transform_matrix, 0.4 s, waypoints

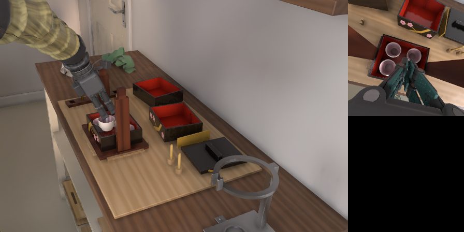R 584 23 983, 39 9 -91, 22 -98 0, 4. Base. Camera 524 -967 1517, 23 84 -49, 97 -25 4
matrix: 0.892 0.219 0.395 0.584 0.200 -0.976 0.087 0.023 0.404 0.001 -0.915 0.983; gripper: 0.004
base: 0.000 0.000 0.000

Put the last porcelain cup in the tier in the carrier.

matrix: 0.892 0.219 0.395 0.585 0.201 -0.976 0.087 0.023 0.404 0.001 -0.915 0.977; gripper: 0.000
